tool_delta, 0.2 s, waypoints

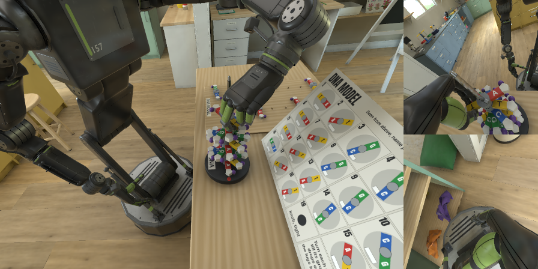R -328 762 419, 54 48 69, 12 77 -63, 96, tips 15 -12 123, 21 106 124, 4 106 125, -13 107 122, -28 104 102. L 57 296 325, -7 100 5, 83 4 55, 11, tips 14 -34 124, 24 -60 124, 6 -61 124, -10 -43 56, -22 -41 51. Base. Camera 1307, -6 71 70, 100 8 0

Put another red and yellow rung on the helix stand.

R500500500 L500502503500499494489t501484494i499508497m499509496r500500500l501501501 B500500500
